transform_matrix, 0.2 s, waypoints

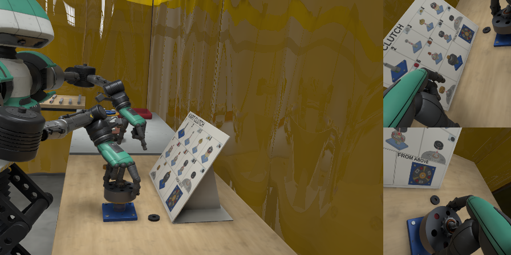R 419 -156 941, -1 -3 -100, 85 -52 0, 91, tips 15 -5 124, 24 100 125, 7 100 125, -10 43 56, -22 41 51. L 419 142 994, 0 0 -100, -87 49 0, 70, tips 15 11 123, 15 -104 124, 6 -44 74, -10 -40 66, -22 -39 59. Base. Camera 532 -1151 1337, 8 98 -20, 99 -6 9
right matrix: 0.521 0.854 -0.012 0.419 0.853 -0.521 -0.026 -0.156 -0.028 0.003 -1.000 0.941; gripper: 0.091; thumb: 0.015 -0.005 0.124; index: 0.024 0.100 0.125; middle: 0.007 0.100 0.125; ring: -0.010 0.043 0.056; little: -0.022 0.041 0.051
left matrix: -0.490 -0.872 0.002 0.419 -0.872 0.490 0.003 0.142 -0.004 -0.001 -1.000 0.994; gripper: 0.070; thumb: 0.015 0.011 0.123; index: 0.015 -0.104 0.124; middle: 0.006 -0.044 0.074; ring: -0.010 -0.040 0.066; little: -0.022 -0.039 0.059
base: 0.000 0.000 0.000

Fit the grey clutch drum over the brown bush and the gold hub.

right matrix: 0.521 0.854 -0.012 0.419 0.853 -0.521 -0.025 -0.156 -0.028 0.003 -1.000 0.941; gripper: 0.096; thumb: 0.015 -0.009 0.124; index: 0.024 0.105 0.125; middle: 0.007 0.104 0.125; ring: -0.010 0.044 0.056; little: -0.021 0.041 0.051
left matrix: -0.513 -0.859 0.002 0.423 -0.859 0.513 0.003 0.129 -0.003 0.000 -1.000 0.990; gripper: 0.050; thumb: 0.015 -0.004 0.124; index: 0.015 -0.088 0.122; little: -0.021 -0.039 0.059
